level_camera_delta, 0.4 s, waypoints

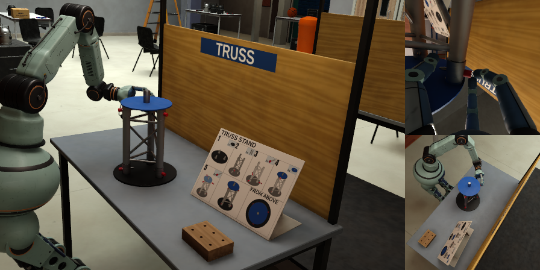R -187 478 1770, 97 7 -21, 22 -31 92, 47, tips 0 -75 147, 9 5 147, -9 5 147. Base. Camera 1484, 2 33 94, 100 -6 0

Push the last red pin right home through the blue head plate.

R437495518500500500499t500499500i500500500m500500500 B500500500
